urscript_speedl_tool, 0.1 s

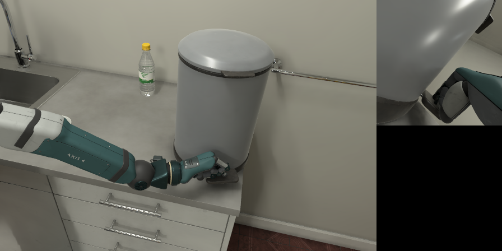R 138 592 555, 75 64 15, 63 -76 12, 0, tips 21 44 81, 17 47 124, 7 44 74. Camera 645, 4 61 79, 100 -7 0

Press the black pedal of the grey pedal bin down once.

speedl(in_tool([0.008, -0.033, 0.026, 0.00, 0.00, 0.00]), a=5)
rq_move(255)
set_thumb([0.000, 0.000, 0.000])
set_index([0.000, 0.000, 0.000])
set_middle([0.000, 0.000, 0.000])
